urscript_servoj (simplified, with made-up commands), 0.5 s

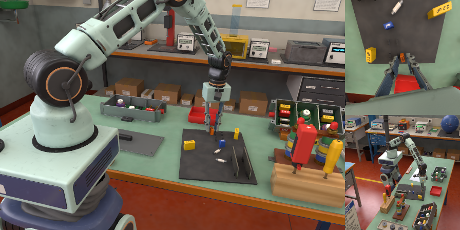R joints 36 54 3 82 -4 44 -55, 510 -320 45, 0 0 -100, -40 92 0, 26. Torso joints 445. Base. Camera -426 -371 555, 87 20 -45, 24 -97 3
servoj([0.6276, 0.9413, 0.0589, 1.4398, -0.0659, 0.7632, -0.9597])
rq_move(207)
set_torso([0.445])
set_base([0.000, 0.000, 0.0000])

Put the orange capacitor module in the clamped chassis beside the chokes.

rq_move(255)
